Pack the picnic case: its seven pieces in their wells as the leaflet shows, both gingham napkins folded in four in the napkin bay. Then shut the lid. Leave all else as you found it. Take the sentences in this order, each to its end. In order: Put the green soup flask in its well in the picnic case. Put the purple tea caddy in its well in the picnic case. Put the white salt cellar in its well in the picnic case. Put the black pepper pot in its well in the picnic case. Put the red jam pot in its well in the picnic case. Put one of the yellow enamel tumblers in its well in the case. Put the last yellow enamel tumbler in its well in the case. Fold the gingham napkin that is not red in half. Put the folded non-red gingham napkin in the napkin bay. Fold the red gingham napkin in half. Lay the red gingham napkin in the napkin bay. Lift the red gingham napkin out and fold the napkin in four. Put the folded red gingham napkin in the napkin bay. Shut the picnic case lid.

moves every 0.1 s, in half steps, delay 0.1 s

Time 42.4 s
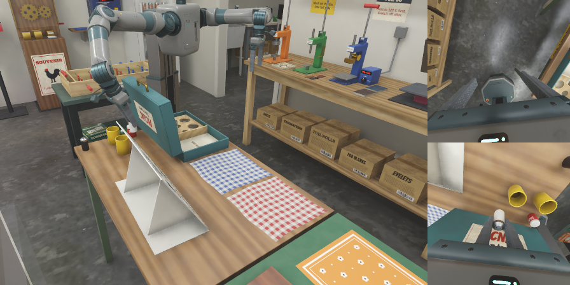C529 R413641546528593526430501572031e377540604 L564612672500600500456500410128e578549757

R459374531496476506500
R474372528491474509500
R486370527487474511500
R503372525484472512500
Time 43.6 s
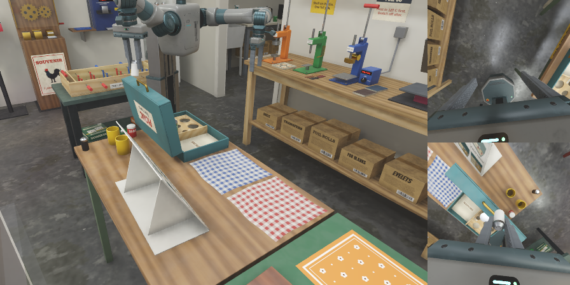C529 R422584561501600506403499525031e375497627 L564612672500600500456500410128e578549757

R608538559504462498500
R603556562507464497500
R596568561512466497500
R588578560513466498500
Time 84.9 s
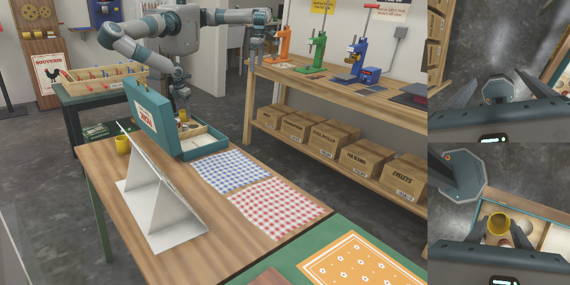C529 R464668626513598513571500429090e385558598 L564612672500600500456500410128e578549757

hold
R499490503
R499466503
R495436498
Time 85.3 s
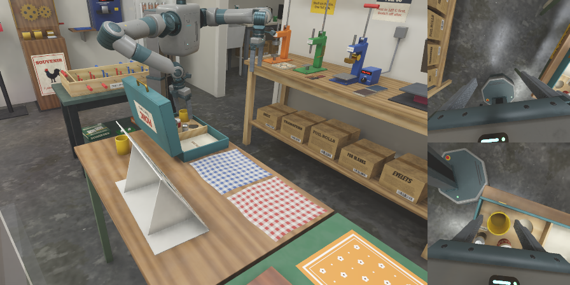C529 R464666626512598513571500429090e385557598 L564612672500600500456500410128e578549757

R486408485
R472394469500498500500e445422533
R458392454502498499500
R451394444
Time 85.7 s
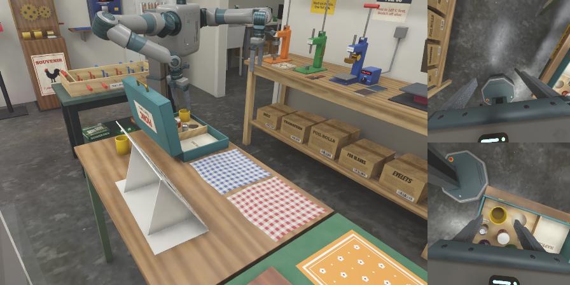C529 R461652622512598513571500430090e379548602 L564612672500600500456500410128e578549757

R445400436
R443402432501500497500
R440404431
R439406432
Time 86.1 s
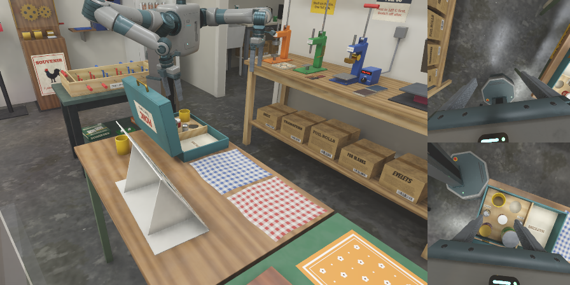C529 R450632609514598514571500430090e365528615 L564612672500600500456500410128e578549756

R437406433502500499500e456466552
R437408433
R437406433
R435408434
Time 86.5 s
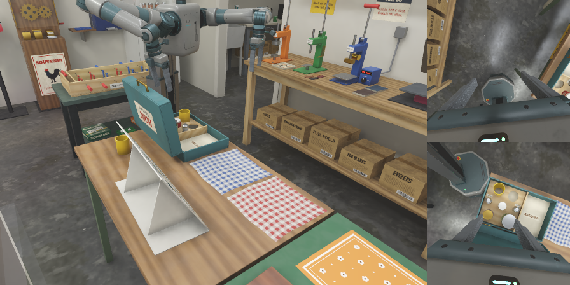C529 R439616596515598515571500430090e357522625 L564612672500600500456500410128e578549757

R433408434
R430410434
R426414433
R422420431
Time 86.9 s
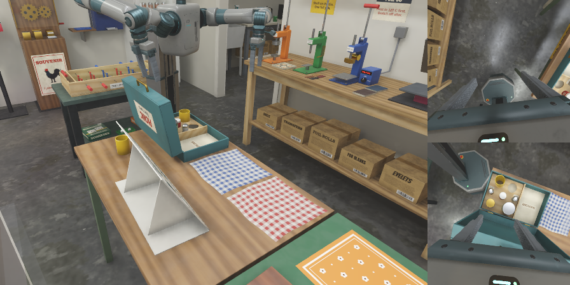C529 R427600584515598515571500430090e354519630 L564612672500600500456500410128e578549757

R418432426498502501500
R414452423
R415490421498500501500
R420532425501496502500
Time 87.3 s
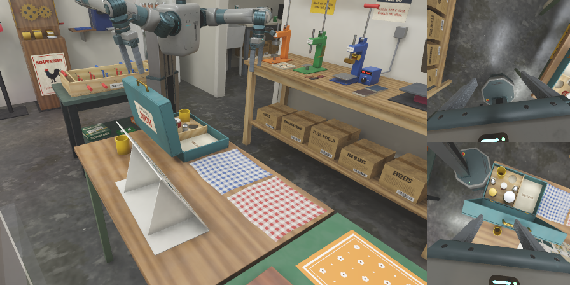C529 R412591570515598515571499429090e353519631 L564612672500600500456500410128e578549757

R432574433501492502500
R446600444501488502500
R460614453498482501500
R470620461496478502500
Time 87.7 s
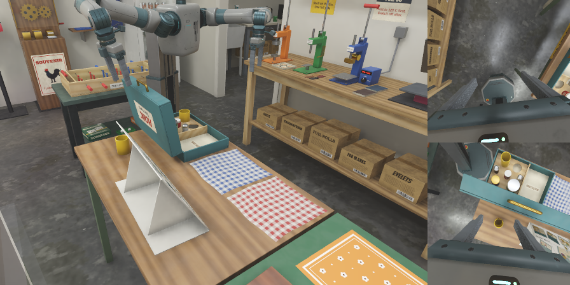C529 R402603560515597517574500433090e355525626 L564612672500600500456500410128e578549757

R477624467496472502500
R483626468495468504500
R485628469495464504500
R489628472495462503500
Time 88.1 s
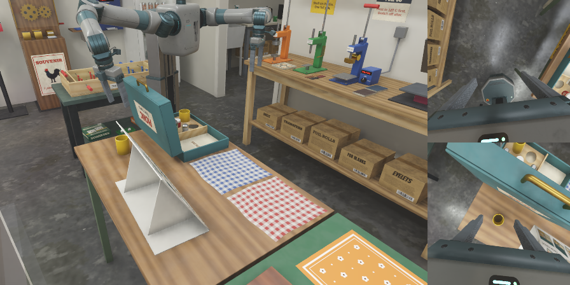C529 R398626553511598518585500447090e359534619 L564612672500600500456500410128e578549757

R491628476495460503500
R493620481495464503500
R495600489495472503500
R498572496496482502500
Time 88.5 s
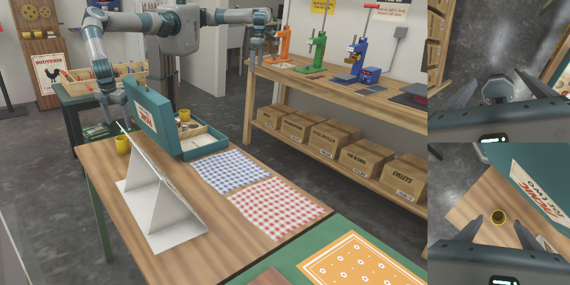C529 R397648549506598518595500468090e366544610 L564612672500600500456500410128e578549757

R498538501
R499514503498496501500
hold
hold
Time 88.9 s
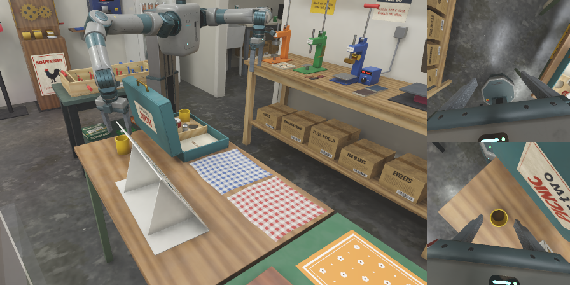C529 R397656548504598517597500474090e369547608 L564612672500600500456500410128e578549757

hold
R500520504e506518495
R501544506
R503560507
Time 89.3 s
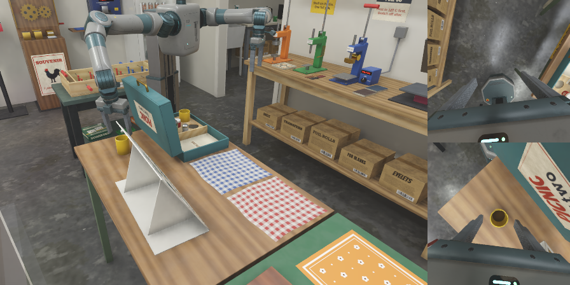C529 R397658548504598517597500474090e370548607 L564612672500600500456500410128e578549757

R501558506
R501548506
R499536507
R498520505
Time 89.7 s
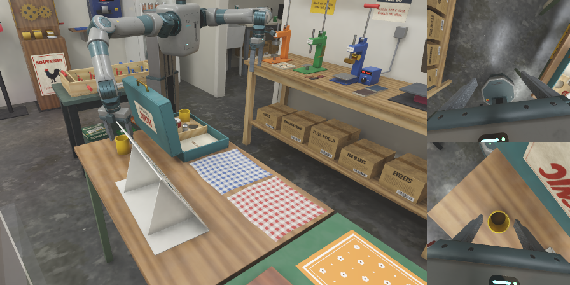C529 R397668549504598517597500474090e373552605 L564612672500600500456500410128e578549757

R500508504497500499500
hold
hold
hold
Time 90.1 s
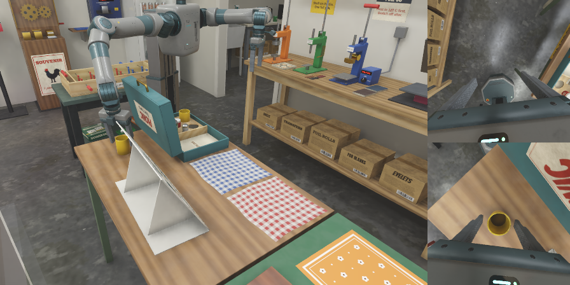C529 R397670549505599516597500474090e374553604 L564612672500600500456500410128e578549757

R499496503500500500460
R501496502500500500460
R501496502500500500460
R499498503500500500460
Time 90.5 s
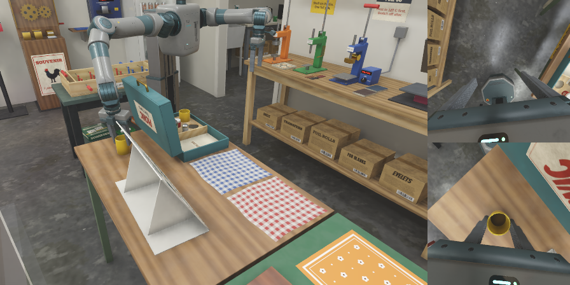C529 R397670549505599516596500474059e374553604 L564612672500600500456500410128e578549757

R499496503500500500490
R499482503500500500490
R496464502500500500490
R487432502502502499500
R478406504504504498500
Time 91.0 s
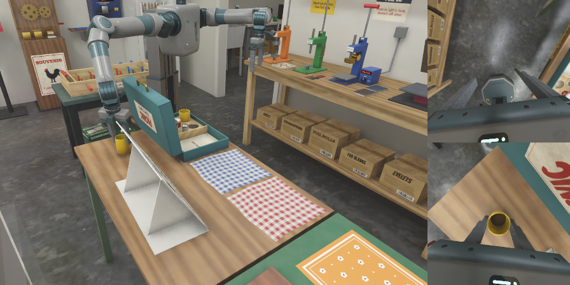C529 R397668549504599516597500474059e373552605 L564612672500600500456500410128e578549757

R465384506507506497500
R457376507510506497500
R456370510512506497500e471472527
R458370514512508497500e473474526
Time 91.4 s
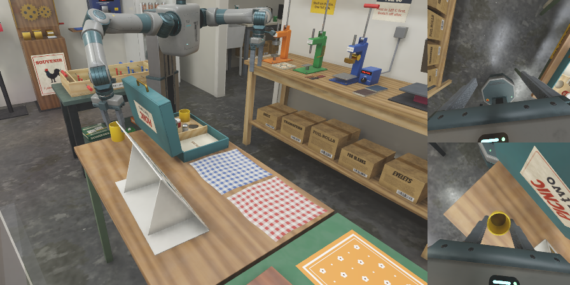C529 R391647550506598520596500471059e365544611 L564612672500600500456500410128e578549757

R466368521512508497500e475474526
R474366528510510497500
R492366539509510496500
R507368548507510497500
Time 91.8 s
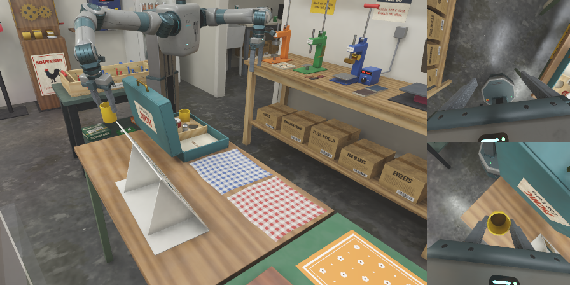C529 R385624553509596526594500466059e359537618 L564612672500600500456500410128e578549757

R525376557505508497500
R539382563504508498500
R553392570504508498500
R564402574502510499500
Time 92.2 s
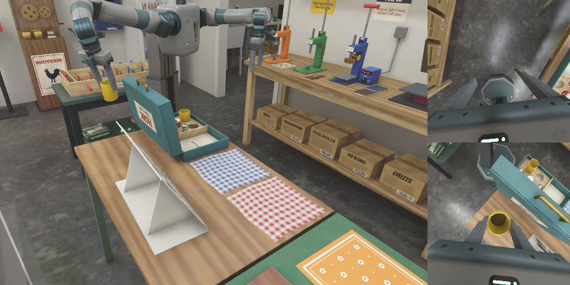C529 R389605561511596527592500461059e356529624 L564612672500600500456500410128e578549757

R577416578502510499500
R585428581500508500500
R597448582499508498500
R603468581497508499500
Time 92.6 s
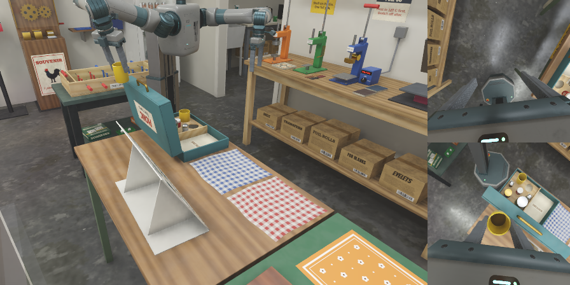C529 R404588575512596526590501456059e352519633 L564612672500600500456500410128e578549757

R609498579
R608524572499504498500
R606552564499504498500
R600572556
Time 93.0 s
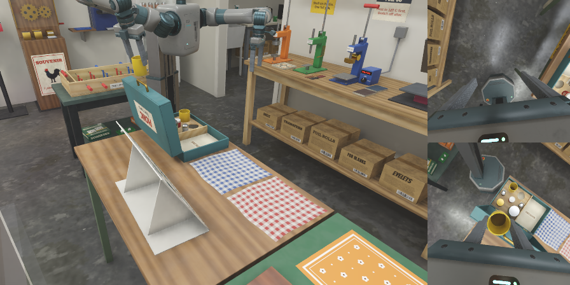C529 R420587587512596524588501453059e353517633 L564612672500600500456500410128e578549756

R595588550497502499500
R591594543497502499500
R589600537496502500500
R587602534
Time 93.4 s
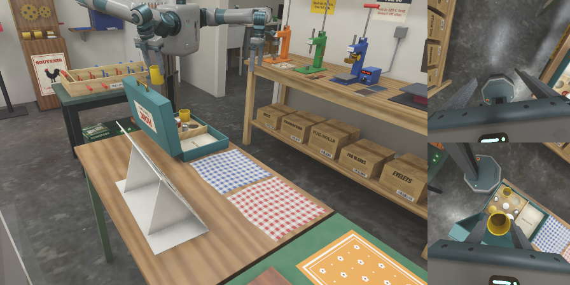C529 R437601596512597523587501452059e358520626 L564612672500600500456500410128e578549756

R587602534496504502500
R586600532496506502500
R588598531494508501500
R588598531494508501500
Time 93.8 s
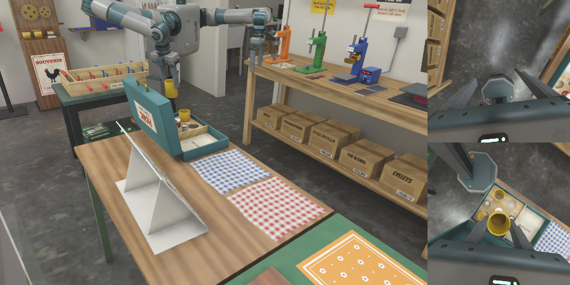C529 R453620601511597521586501450059e368528613 L564612672500600500456500410128e578549756

R587598529494508501500
R584600526495508503500
R576606524495508503500
R562610519495508503500
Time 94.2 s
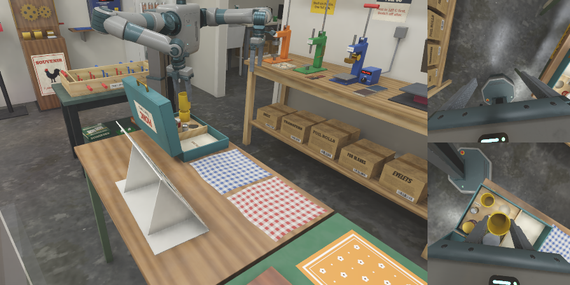C529 R468638605510598517584501446059e381545601 L564612672500600500456500410128e578549757

R537600513
R515580508496504500500
R503546505
hold
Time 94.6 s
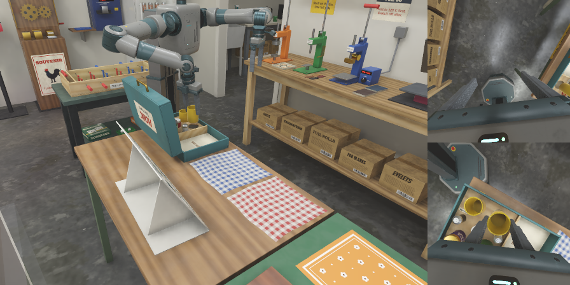C529 R477657608509599514582501442059e390562596 L564612672500600500456500410128e578549757

R499502503
hold
hold
R498506501
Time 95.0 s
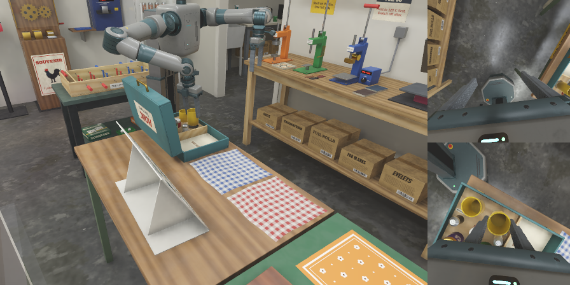C529 R477659608510599514582500442059e390563596 L564612672500600500456500410128e578549757

R498516501
R497520504
R499518503
R499520503
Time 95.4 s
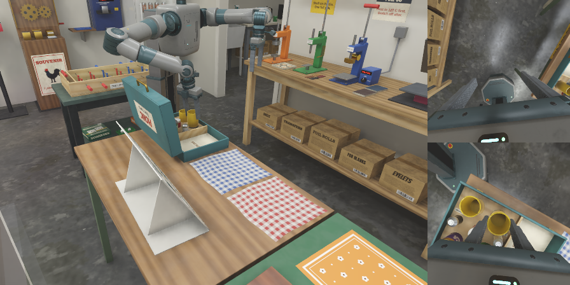C529 R477661608510599514582500442059e391564596 L564612672500600500456500410128e578549757

R499526503
R499528503
R499526503
R499516503
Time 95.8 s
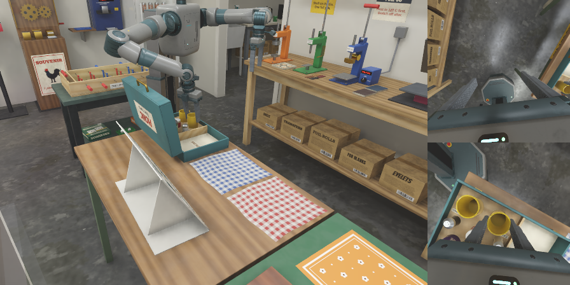C529 R477667608510599514582500442059e392567596 L564612672500600500456500410128e578549757

hold
hold
R499498503500500500513
R499492503
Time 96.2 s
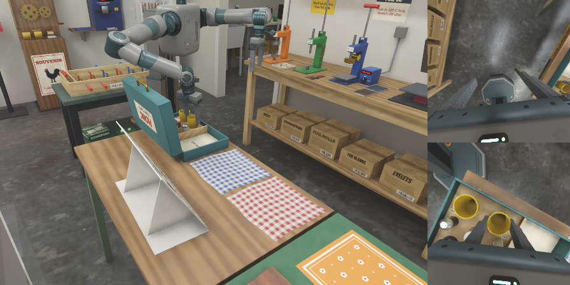C529 R477668608510599514582500442059e392567596 L564612672500600500456500410128e578549757

R499466503
R504436503500502500500
R527410505503512496500
R554400510506524495500
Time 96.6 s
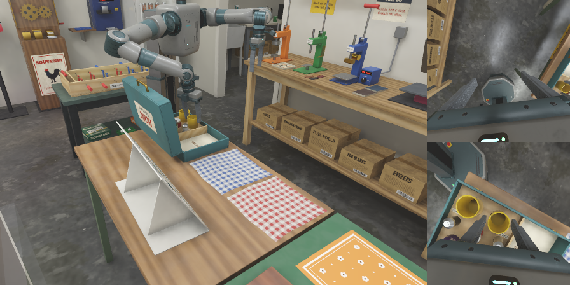C529 R477662608510599514581500441072e391563596 L564612672500600500456500410128e578549757

R578404516508534494500
R593412518507538492500
R598418524505542493500
R596414529504542494500e568548485
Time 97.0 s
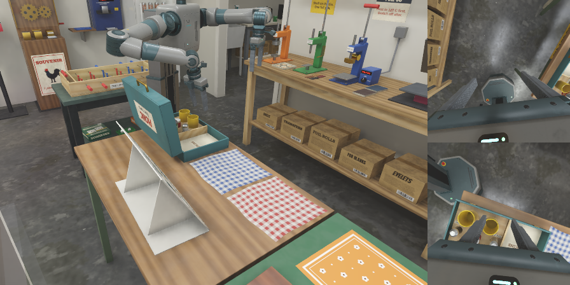C529 R491645610517597515567500426072e397568594 L564612672500600500456500410128e578549756

R587408538501542497500e579548484
R575406546499540503500e594544484
R565414557496540506500
R561428566495540509500
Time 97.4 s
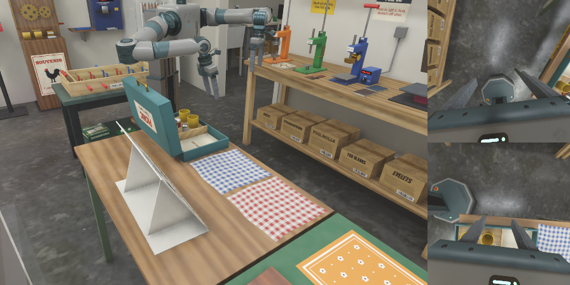C529 R506630616521597511546500411072e412576591 L564612672500600500456500410128e578549757

R558470574495542509500
R555514573497542508500
R536548561497542512500
R516556539498538514500
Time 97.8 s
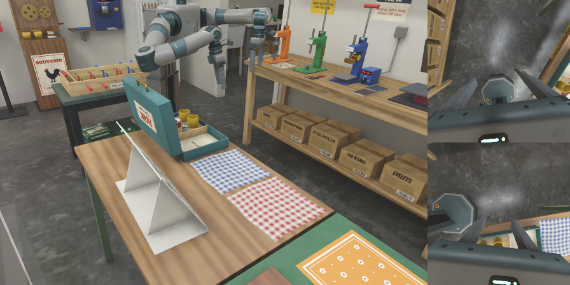C529 R516626628517598504522500402072e433585592 L564612672500600500456500410128e578549756

R502534519498532514500e549520510
R500506509499524512500e538500504
R502490504499514507500e527492500
hold
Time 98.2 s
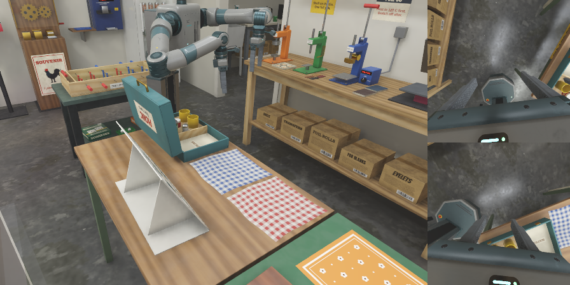C529 R518632632510599500505500400072e439587593 L564612672500600500456500410128e578549756

hold
hold
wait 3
R497500504
hold
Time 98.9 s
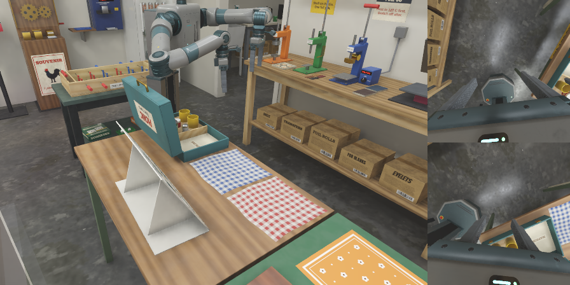C529 R518631632508600500502500400072e441587593 L564612672500600500456500410128e578549756

hold
R499498503
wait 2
B500500499
B502502497
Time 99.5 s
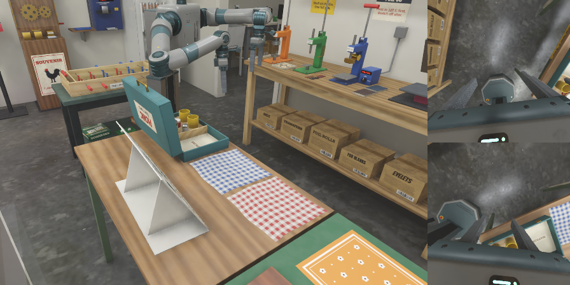C529 R518631632508600500502500400072e440587593 L564612672500600500456500410128e578549756

B505505494
B508507491
B511509488
B514512484
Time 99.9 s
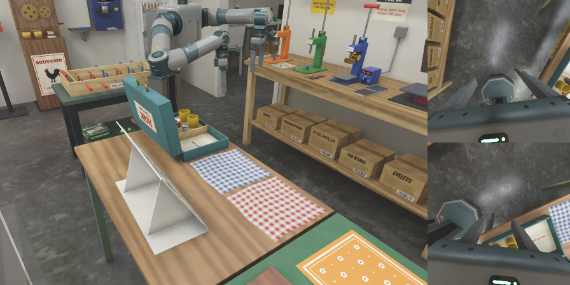C529 R518631631508600500500500400072e440587594 L565612671500600500454500411128e580549755

B516515481
B519517478
B521519475
B524521472
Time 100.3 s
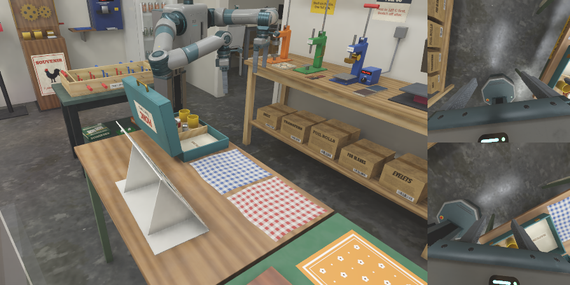C529 R520631629508600499494500400072e440587596 L569612666500600500449500414128e589549750

B527523469
B529525466
B531527463
B534529461
